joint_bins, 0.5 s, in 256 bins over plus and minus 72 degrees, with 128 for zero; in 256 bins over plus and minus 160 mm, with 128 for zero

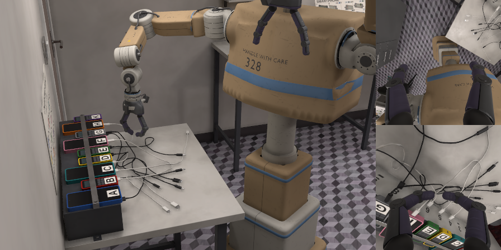R joints 82 72 -102 109 -69 -10 27, 304 -445 115, 4 1 -100, -15 99 0, 14, tips 0 -15 130, 0 15 131. L joints 169 7 -117 94 -74 77 -102, 255 124 559, 0 0 -100, 0 -100 0, 126, tips 0 75 146, 0 -74 147. Torso joints 617. Base. Camera 1204 715 870, -64 -63 -44, -69 72 -2

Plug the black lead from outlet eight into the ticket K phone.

128 132 118 144 135 120 74 28 128 128 128 128 128 128 128 128 128 128 128 128 128 255 128 128 128 128 128 128 128 128 128 128
